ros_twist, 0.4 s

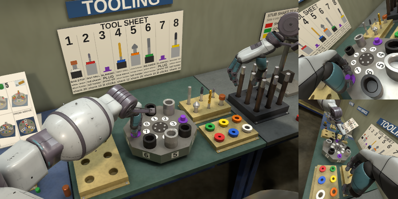R 721 -335 245, 1 0 -100, 55 84 1, 45, tips 22 25 153, 34 91 155, 9 91 154. L 794 109 93, 1 0 -100, -90 43 -1, 11, tips 21 -42 152, 33 -73 154, 8 -73 154. Base. Camera 64 318 766, 77 -29 -57, -37 -93 -4

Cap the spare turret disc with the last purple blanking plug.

right_twist: {linear: {x: 0.000, y: 0.000, z: 0.000}, angular: {x: 0.00, y: 0.00, z: 0.00}}
right_gripper: {position: 0.046}
right_thumb: {thumb_x: 0.000, thumb_y: 0.000, thumb_z: 0.000}
right_index: {index_x: 0.000, index_y: 0.000, index_z: 0.000}
right_middle: {middle_x: 0.000, middle_y: 0.000, middle_z: 0.000}
left_twist: {linear: {x: 0.001, y: 0.001, z: -0.048}, angular: {x: 0.00, y: 0.00, z: 0.00}}
left_gripper: {position: 0.000}
left_thumb: {thumb_x: 0.006, thumb_y: -0.016, thumb_z: -0.003}
left_index: {index_x: 0.001, index_y: 0.006, index_z: -0.001}
left_middle: {middle_x: 0.000, middle_y: 0.007, middle_z: -0.002}
cmd_vel: {linear: {x: 0.000, y: 0.000}, angular: {z: 0.000}}
